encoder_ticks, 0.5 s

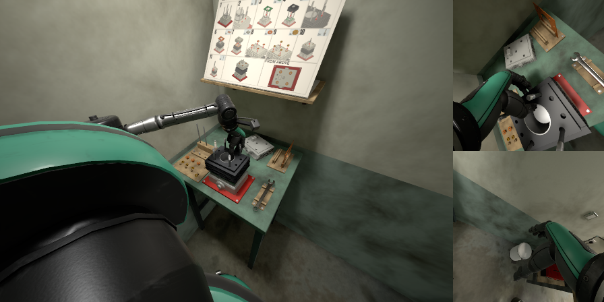R joints -4 78 50 114 84 -98 15, 379 -439 403, 0 0 -100, 100 0 0, 96, tips 15 -12 123, 21 106 124, 4 106 125, -13 107 122, -28 104 102. L joints 23 75 -23 112 63 -80 36, 421 374 128, -33 0 -94, -93 -14 33, 25, tips 16 -28 125, 24 -68 126, 6 -68 125, -10 -43 55, -22 -42 50. Torso joints 316. Base. Head 45 39. Camera 87 61 554, 51 54 -67, 70 -71 -4
2003,2937,2611,3347,3005,936,2219,96,15,-12,123,21,106,124,4,106,125,-13,107,122,-28,104,102,2312,2900,1783,3327,2768,1137,2455,25,16,-28,125,24,-68,126,6,-68,125,-10,-43,55,-22,-42,50,316,0,0,2048,2557,2496

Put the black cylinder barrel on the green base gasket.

2004,2933,2614,3348,3004,933,2217,96,15,-12,123,21,106,124,4,106,125,-13,107,122,-28,104,102,2315,2888,1775,3319,2763,1129,2451,10,18,-64,109,21,-48,119,6,-51,118,-11,-44,55,-21,-41,51,316,0,0,2048,2558,2495
